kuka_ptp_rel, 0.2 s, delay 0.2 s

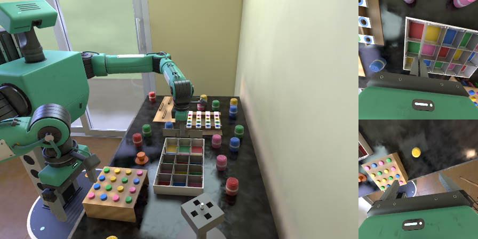R joints 113 72 -100 109 101 -99 38, 509 -416 240, 0 0 -100, 0 -100 0, 110. L joints 88 26 -89 88 88 -90 70, 637 95 114, 0 0 -100, 16 -99 0, 2. Torso joints 479. Base. Camera 873 -715 684, -25 82 -51, 96 28 -4

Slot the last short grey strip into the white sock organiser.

R: PTP_REL {A1 0.02, A2 0.02, A3 0.01, A4 0.06, A5 0.00, A6 -0.01, A7 0.05}
L: PTP_REL {A1 -1.29, A2 -0.38, A3 -0.43, A4 -0.51, A5 -1.09, A6 1.08, A7 -0.06}
L: GRIP(0.0)
